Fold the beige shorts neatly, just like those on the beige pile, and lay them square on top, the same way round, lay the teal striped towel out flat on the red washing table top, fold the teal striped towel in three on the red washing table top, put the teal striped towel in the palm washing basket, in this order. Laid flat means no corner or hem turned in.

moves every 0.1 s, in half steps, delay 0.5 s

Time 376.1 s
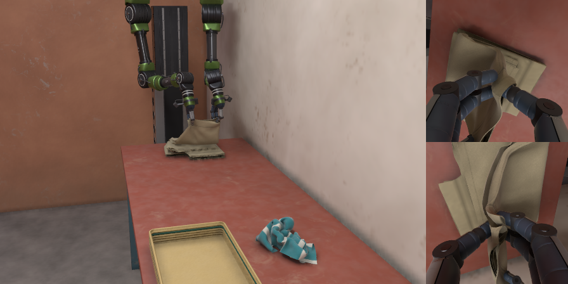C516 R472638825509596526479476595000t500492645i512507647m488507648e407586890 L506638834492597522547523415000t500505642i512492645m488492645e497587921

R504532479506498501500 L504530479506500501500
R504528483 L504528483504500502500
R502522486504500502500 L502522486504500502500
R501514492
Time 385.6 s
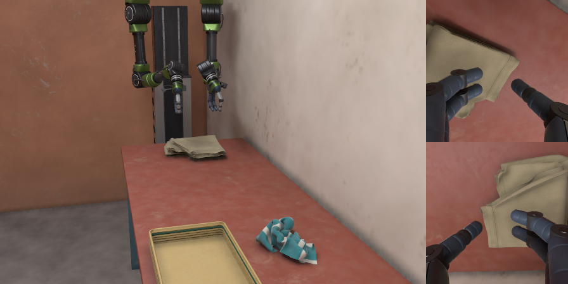C516 R452616821503599486489514598036t500473645i512526646m488526646e392589907 L504616835513598488553483417036t500527646i512474647m488474647e496589939

R488484515 L496484517502498498500
hold
hold
hold
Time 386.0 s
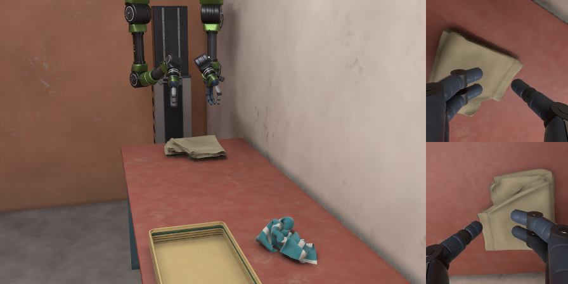C516 R447610827499599485491515598036t500473645i512526646m488526646e389589910 L503610842515598489554483418036t500527646i512474647m488474647e497589942

hold
R501508506 L496508504500500502500
R503518510502500500500 L497518506
R507528511504500500500 L497530506500502504500
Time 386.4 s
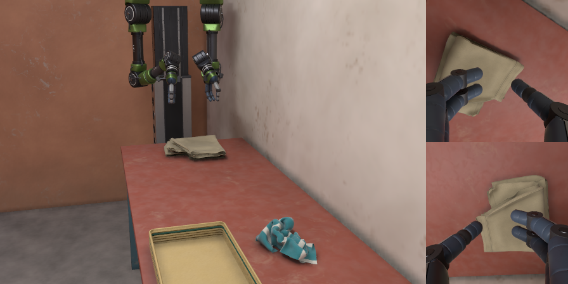C516 R444607830497599485491515598036t500473645i512526646m488526646e388589911 L502607845517598490555482418036t500527646i512474647m488474647e497589943

R510534513504498498500 L497536506502502504500
R512540515504498498500 L495542507502502504500
R512544517504498498500 L495544507502502504500
R512548517504498498500 L495550507502502504500
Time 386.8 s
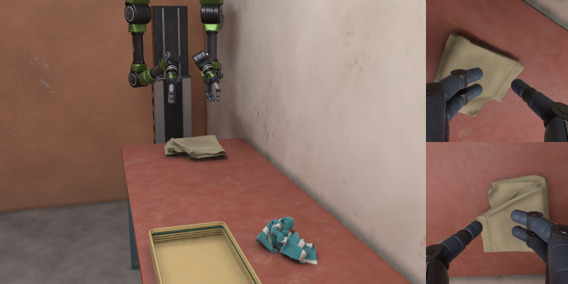C516 R444607830497599485491515598036t500473645i512526646m488526646e388589911 L502607845517598490555483418036t500527646i512474647m488474647e497589943

R512552517506496497500 L495554507503502506500
R512556517506496497500 L493556507503502506500
R512558517506496497500 L493558507503502506500
R512562519506498497500 L493562507503504506500
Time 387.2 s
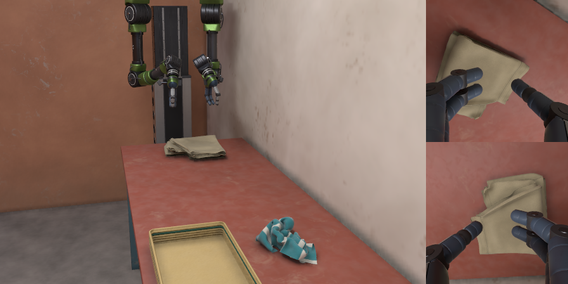C516 R446614832498599487490512599036t500473645i512526646m488526646e386589913 L501614846514599492554485417036t500527646i512474647m488474647e497589946

R514564517506498495500 L493564509503504506500
R514564517506498495500 L493564509503504508500
R512564517506496495500 L493564507505502507500
R510566517506496497500 L495564507505502506500
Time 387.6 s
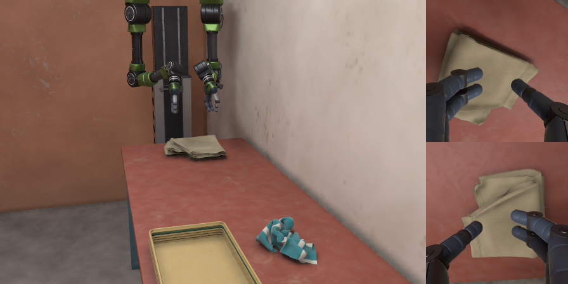C516 R448624835500600491488509599036t500473645i512526646m488526646e384589914 L500624847511599493554489416036t500527646i512474647m488474647e498589949

R510566515506496497500 L495564507503502506500
R510564513506496497500 L495564507503504506500
R512562513506498497500 L493562507503504506500
R509560511506498497500 L493558505503502506500
